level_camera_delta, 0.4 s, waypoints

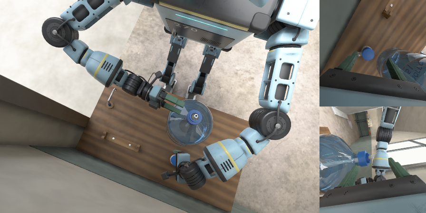R 75 695 165, 89 -1 -46, 2 -100 6, 88. L 72 882 -46, -20 96 17, 1 -17 99, 84. Base. Camera 1053, 0 97 24, 100 0 0

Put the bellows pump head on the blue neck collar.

R499499500584499457500 L510540500482497478500 B500500500
